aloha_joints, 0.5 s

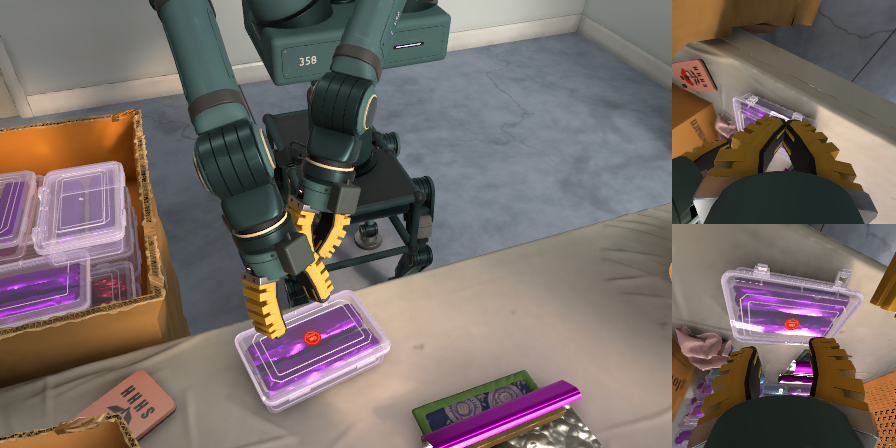R joints 22 62 14 60 -23 38 -35, 746 -303 108, 34 19 -92, -48 88 1, 51. L joints -33 80 -4 59 -12 26 52, 646 -254 99, 31 -34 -89, -15 91 -40, 0. Torso joints 76. Camera 1167 -393 630, -70 24 -67, 32 95 0
[-0.583, 1.392, -0.075, 1.033, -0.204, 0.450, 0.914, 0.00, 0.392, 1.087, 0.249, 1.051, -0.396, 0.670, -0.612, 0.59, 0.076]

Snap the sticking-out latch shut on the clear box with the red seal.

[-0.581, 1.413, -0.076, 1.015, -0.203, 0.438, 0.915, 0.00, 0.399, 1.114, 0.263, 1.019, -0.396, 0.667, -0.639, 0.57, 0.076]
